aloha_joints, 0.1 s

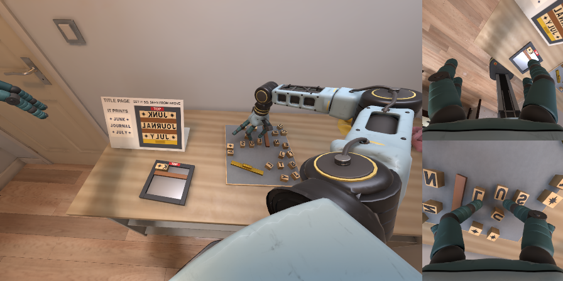R joints 58 89 -76 96 88 -71 -64, 393 -500 61, 0 1 -100, 33 94 1, 32, tips 19 -24 131, 19 24 131, -19 94 114, -19 -94 114. L joints 128 18 -122 56 -51 97 -61, 564 169 382, 0 0 -100, 0 -100 0, 112, tips 19 66 131, 19 -66 131, -19 -66 131, -19 66 131. Torso joints 705. Base. Head -36 50. Camera 116 -47 601, 52 -38 -77, -59 -81 0
[2.240, 0.315, -2.132, 0.969, -0.883, 1.694, -1.056, 1.00, 0.019, 0.066, 0.131, 0.019, -0.066, 0.131, -0.019, -0.066, 0.131, -0.019, 0.066, 0.131, 1.005, 1.547, -1.332, 1.668, 1.536, -1.247, -1.112, 0.29, 0.019, -0.024, 0.131, 0.019, 0.024, 0.131, -0.019, 0.094, 0.114, -0.019, -0.094, 0.114, 0.705, 0.000, 0.000, 0.000, -0.629, 0.873]

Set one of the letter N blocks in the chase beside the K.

[2.239, 0.315, -2.132, 0.969, -0.883, 1.694, -1.057, 1.00, 0.019, 0.066, 0.131, 0.019, -0.066, 0.131, -0.019, -0.066, 0.131, -0.019, 0.066, 0.131, 0.983, 1.568, -1.326, 1.470, 1.604, -1.229, -1.168, 0.28, 0.019, -0.024, 0.131, 0.019, 0.024, 0.132, -0.019, 0.094, 0.113, -0.019, -0.094, 0.113, 0.705, 0.000, 0.000, 0.001, -0.629, 0.873]
